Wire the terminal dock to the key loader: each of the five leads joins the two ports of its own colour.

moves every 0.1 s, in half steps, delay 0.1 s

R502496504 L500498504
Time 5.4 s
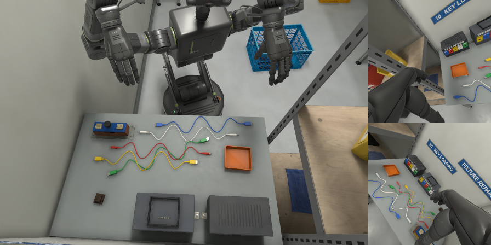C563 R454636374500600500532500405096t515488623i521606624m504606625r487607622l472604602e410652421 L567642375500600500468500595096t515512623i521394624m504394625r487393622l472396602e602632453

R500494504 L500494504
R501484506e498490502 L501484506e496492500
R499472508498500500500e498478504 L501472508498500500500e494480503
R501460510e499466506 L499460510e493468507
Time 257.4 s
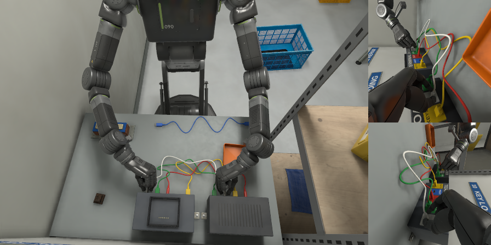C563 R461709289501569428600493495004t515533625i515561626m506544574r490541566l478539559e405675394 L534709285497570428600500495004t514467624i516439626m506456569r490459561l479461556e573678392

Lm500500502r500500502l500500502
Lm500500502r500500502l500500502
Lm500500502r500500502
Lm500500502r500500502l500500502
Lm500500502
Lm500500502r500501501
Lr500501501
hold
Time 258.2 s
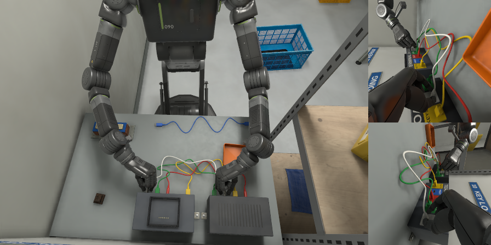C563 R461709289502569428600493495004t515533625i515561626m506544574r490541566l478539559e405675394 L534709285497569428600500495004t514467624i516439626m506456574r490460566l478461560e573678392

R501486510t500495500i500504500 L499486510t500505500i499495499
R501468526t500493500i500506500 L501466526t500507500i499493499
R501456550500502500500 L504454554500496502500i499494500
R504456578500508500500 L511456583500490502500
R507470592500518500500 L516472595500480502500t501501500
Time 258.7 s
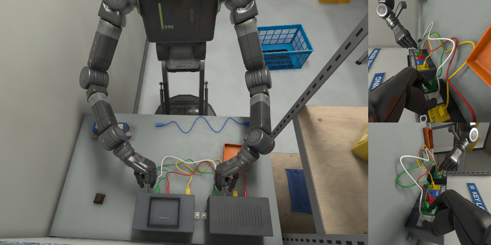C563 R461704295501570428600493494013t515527625i516566626m506544574r490541566l478539559e399675398 L535703292497570428600500497013t514473624i515433625m507456574r490460566l478461560e579681399

R511484587502530500500 L521486588500468502500
R514494575502538498500 L524496576502460502500
R513500563504542498500 L527498566502458504500e501542572
R510502559502542498500 L526500562502458504500
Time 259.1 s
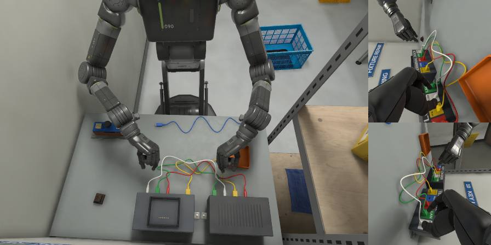C563 R463701311488570430597492475013t515527625i516566626m506544574r490541566l478539559e399684409 L540701308512570430598501518014t515474624i515433626m507456574r490460566l478461560e584689414

R508500557502544500500 L524502562500456504500
R510500559502542500500 L525500564500456502500
R510500559502542500500 L527500564500456502500
R510502559502542500500 L528500561502456502500
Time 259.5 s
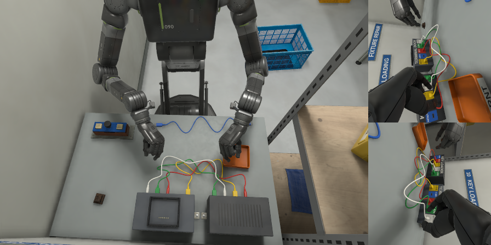C563 R464702322470572437586492449013t515527625i516566626m506544574r490541566l478539559e409694418 L546701320529571436589504545014t515474624i515433626m507456574r490460566l478461560e580696427

R508502557502542500500 L526502562502456502500
R508506557504542500500 L526506562502456502500e444528560
R508508557504542500500 L526510560500458502500e440526560
R510512557504542500500e553518529 L526514560502458502500e440522560
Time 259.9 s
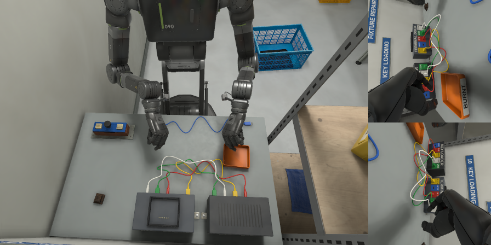C563 R465702334455573449569492428013t515527625i516567626m506544574r490541566l478539559e422700426 L552702332545572447573505568014t515474624i515433626m507456574r490460566l478461560e570701439

R508516556502542500500e536510516 L526516560502458502500e463512554
R508518554502542500500e523504506 L526518560502456502500e491504547
R508522556502542500500e531506511 L526522558502456502500e503500544
R508522556502542500500 L528524557502456502500e500500542
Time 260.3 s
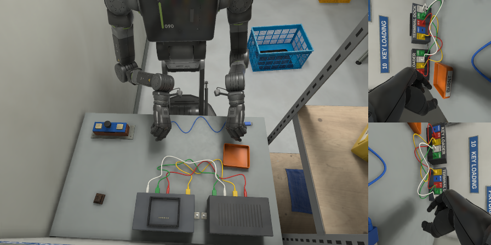C563 R466706345443574464546493412013t515527625i516567626m506544574r490541566l478539559e428702429 L557706344556574462551505586014t515474624i515433626m507456574r490460566l478461560e567703449

R508524556504540500500 L528524557502458502500e496498541
R508524554504540500500 L528524557500458502500e498498538
R508526554504542500500 L528524557502456502500e501498534
R507524550502538500500 L528522553502460502500e493500529
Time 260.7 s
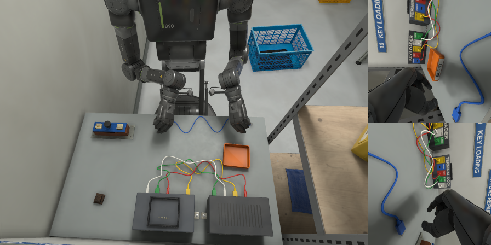C563 R468710357437575482521494402013t515527625i516567626m506544574r490541566l478539559e438704435 L563710356563575480525505597014t515474624i515433626m507456574r490460566l478461560e567702456

R504518542502532500500 L523518544502466502500e492498523
R501512528502522500500 L515512531502476500500e497500514
hold
hold
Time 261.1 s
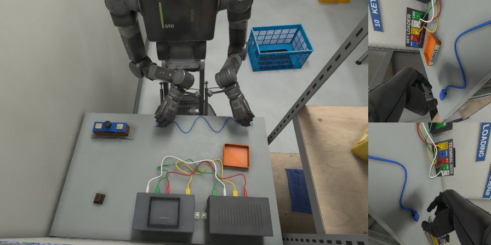C563 R469714365435576495501495400013t515527625i516567626m506544574r490541566l478539559e443704438 L568714365565576494505505600014t515474624i515433626m507456574r490460566l478461560e566702459

L498500498
hold
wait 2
L498500496
R498502496 L497500494
